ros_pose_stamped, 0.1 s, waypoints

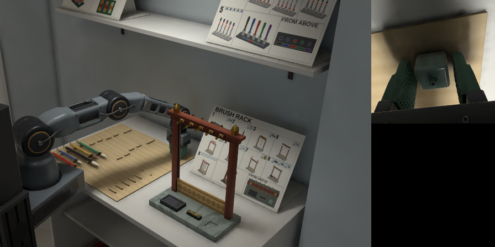R 628 -270 28, 0 0 -100, -28 -96 0, 46. Base. Camera -915 -1003 986, 82 37 -43, 42 -91 2
pose: {position: {x: 0.6281, y: -0.2697, z: 0.0281}, orientation: {x: -0.990, y: 0.140, z: 0.002, w: 0.002}}
gripper: {position: 0.0459}
base: {forward: 0.0000, left: 0.0000, turn_left: 0.000}

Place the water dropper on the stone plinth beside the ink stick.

pose: {position: {x: 0.6285, y: -0.2701, z: 0.0264}, orientation: {x: -0.989, y: 0.145, z: -0.002, w: 0.000}}
gripper: {position: 0.0059}
base: {forward: 0.0005, left: 0.0000, turn_left: 0.000}
